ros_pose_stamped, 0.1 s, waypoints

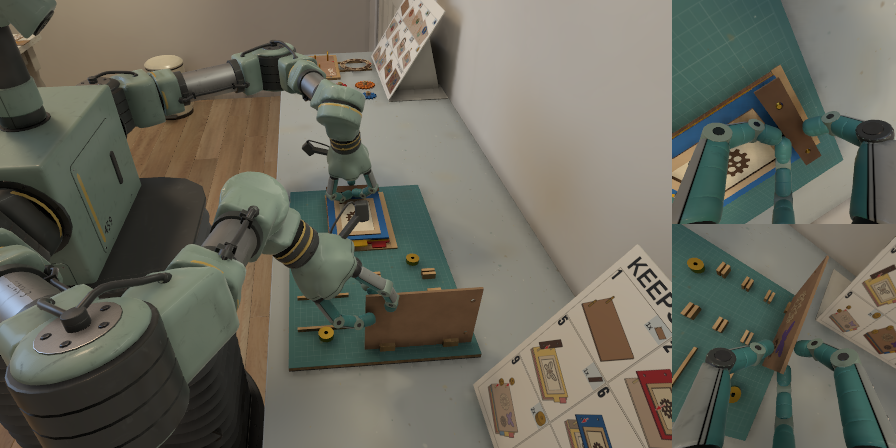R 519 -204 112, 65 0 -76, 0 -100 0, 27, tips 0 -22 147, 18 11 146, -18 11 147. L 524 187 36, 12 24 -96, -4 97 24, 16, tips 0 31 133, 10 -6 130, -4 -3 131. Base. Camera 442 -667 626, 4 79 -62, 100 -7 -2
right_pose: {position: {x: 0.5194, y: -0.2040, z: 0.1121}, orientation: {x: -0.937, y: -0.001, z: -0.349, w: 0.002}}
right_gripper: {position: 0.0272}
right_thumb: {thumb_x: 0.0000, thumb_y: -0.0219, thumb_z: 0.1470}
right_index: {index_x: 0.0184, index_y: 0.0113, index_z: 0.1463}
right_middle: {middle_x: -0.0185, middle_y: 0.0108, middle_z: 0.1465}
left_pose: {position: {x: 0.5245, y: 0.1873, z: 0.0359}, orientation: {x: -0.010, y: 0.991, z: 0.121, w: 0.062}}
left_gripper: {position: 0.0158}
left_thumb: {thumb_x: 0.0000, thumb_y: 0.0306, thumb_z: 0.1326}
left_index: {index_x: 0.0102, index_y: -0.0057, index_z: 0.1300}
left_middle: {middle_x: -0.0041, middle_y: -0.0035, middle_z: 0.1305}
base: {forward: 0.0000, left: 0.0000, turn_left: 0.000}

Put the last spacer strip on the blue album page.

right_pose: {position: {x: 0.5194, y: -0.2041, z: 0.1121}, orientation: {x: -0.939, y: -0.003, z: -0.343, w: 0.001}}
right_gripper: {position: 0.0275}
right_thumb: {thumb_x: 0.0000, thumb_y: -0.0222, thumb_z: 0.1462}
right_index: {index_x: 0.0194, index_y: 0.0117, index_z: 0.1463}
right_middle: {middle_x: -0.0178, middle_y: 0.0107, middle_z: 0.1459}
left_pose: {position: {x: 0.5241, y: 0.1872, z: 0.0271}, orientation: {x: -0.014, y: 0.991, z: 0.121, w: 0.061}}
left_gripper: {position: 0.0129}
left_thumb: {thumb_x: 0.0000, thumb_y: 0.0291, thumb_z: 0.1320}
left_index: {index_x: 0.0105, index_y: -0.0057, index_z: 0.1299}
left_middle: {middle_x: -0.0027, middle_y: -0.0015, middle_z: 0.1291}
base: {forward: -0.0001, left: 0.0002, turn_left: 0.000}
